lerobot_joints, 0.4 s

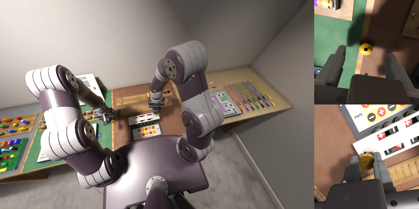R joints -18 19 15 121 8 33 -154, 328 -82 122, -15 3 -99, 26 96 -1, 24. L joints 9 27 25 113 -1 15 -8, 375 242 47, -1 0 -100, 1 -100 0, 68. Torso joints 738. Base. Camera 9 -14 749, 51 -11 -85, -22 -98 0
{"right_j1.pos": -18.2, "right_j2.pos": 18.8, "right_j3.pos": 15.3, "right_j4.pos": 120.7, "right_j5.pos": 8.5, "right_j6.pos": 32.9, "right_j7.pos": -154.0, "right_grip.pos": 26, "left_j1.pos": 9.4, "left_j2.pos": 26.7, "left_j3.pos": 25.1, "left_j4.pos": 113.4, "left_j5.pos": -0.6, "left_j6.pos": 15.3, "left_j7.pos": -7.9, "left_grip.pos": 72, "t1.pos": 737.9, "forward.pos": 0.0, "left.pos": 0.0, "turn_left.pos": 0.0}

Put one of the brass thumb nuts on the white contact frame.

{"right_j1.pos": -18.7, "right_j2.pos": 18.7, "right_j3.pos": 15.9, "right_j4.pos": 121.4, "right_j5.pos": 8.8, "right_j6.pos": 31.8, "right_j7.pos": -153.9, "right_grip.pos": 16, "left_j1.pos": 9.3, "left_j2.pos": 26.6, "left_j3.pos": 25.1, "left_j4.pos": 113.5, "left_j5.pos": -0.6, "left_j6.pos": 15.2, "left_j7.pos": -7.9, "left_grip.pos": 72, "t1.pos": 737.9, "forward.pos": -0.1, "left.pos": -0.2, "turn_left.pos": 0.0}
